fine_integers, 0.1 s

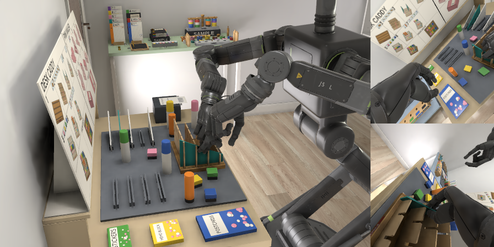R 450 99 84, 43 13 -89, 0 99 15, 0, tips 15 38 124, 24 53 126, 6 54 126, -10 44 56, -22 42 50. L 450 339 239, 0 0 -100, -97 25 0, 14, tips 15 -32 125, 23 -62 125, 6 -61 126, -10 -40 66, -21 -39 59. Base. Camera 693 1106 676, -17 -88 -44, -98 19 -2
45030,9907,8443,503,26939,2010,38,1453,3818,12412,2381,5283,12595,638,5429,12578,-1017,4351,5570,-2206,4176,5040,45045,33930,23940,-19222,24840,-67,1402,1510,-3223,12457,2328,-6151,12508,631,-6100,12556,-992,-4032,6583,-2109,-3949,5913,0,0,0

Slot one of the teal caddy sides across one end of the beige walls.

45045,9901,8468,506,26941,2013,271,1448,3787,12382,2381,5483,12595,638,5630,12578,-1029,4374,5556,-2168,4178,5033,45060,33922,23943,-19224,24843,-66,1375,1525,-3219,12455,2327,-6157,12507,629,-6106,12554,-999,-4032,6566,-2080,-3953,5917,-5,-5,1
